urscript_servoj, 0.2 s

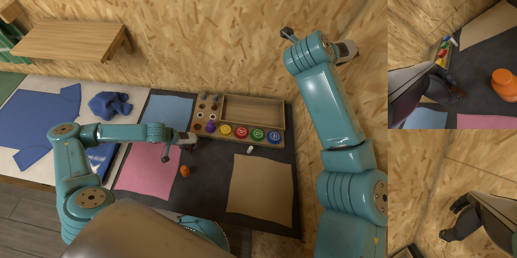R joints 105 -2 -60 53 15 -98 87, 715 -92 403, 49 -1 -87, 59 -73 34, 58, tips 15 10 124, 21 83 126, 4 83 126. L joints 55 69 -68 129 51 -50 25, 418 215 49, 0 0 -100, -77 63 0, 18, tips 15 -31 125, 22 -64 125, 4 -64 125. Torso joints 270. Base. Camera 189 11 781, 38 28 -88, 50 -86 -6
servoj([1.8283, -0.0302, -1.0512, 0.9230, 0.2616, -1.7111, 1.5217]) # right
rq_move(102) # right
set_thumb([0.015, 0.010, 0.124]) # right
set_index([0.021, 0.083, 0.126]) # right
set_middle([0.004, 0.083, 0.126]) # right
servoj([0.9556, 1.2089, -1.1814, 2.2528, 0.8978, -0.8646, 0.4334]) # left
rq_move(207) # left
set_thumb([0.015, -0.031, 0.125]) # left
set_index([0.022, -0.064, 0.125]) # left
set_middle([0.004, -0.064, 0.125]) # left
set_torso([0.270])
set_base([0.000, 0.000, 0.0000])

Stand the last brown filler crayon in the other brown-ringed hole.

rq_move(101) # right
rq_move(231) # left
set_thumb([0.015, -0.036, 0.125]) # left
set_index([0.022, -0.059, 0.125]) # left
set_middle([0.004, -0.059, 0.125]) # left
